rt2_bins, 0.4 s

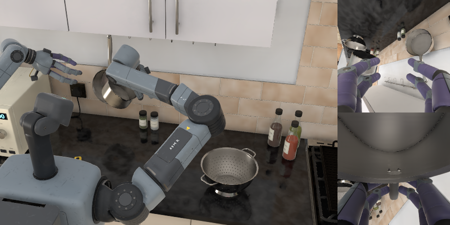R 741 -108 369, 53 -11 -84, 78 45 43, 0, tips 22 -9 174, 22 8 173, -22 20 175, -22 -20 174. L 711 197 446, 50 -68 -55, 81 59 1, 69, tips 22 44 176, 22 -44 176, -22 -45 176, -22 44 176. Camera -757 -524 1274, 82 17 -55, 20 -98 0

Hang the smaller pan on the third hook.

0 152 141 142 81 99 184 255 128 128 128 128 128 128 128 128 128 128 128 128 128 128 128 128 128 128 138 128 128 128 128 128 128 128 128 128 128 128 128
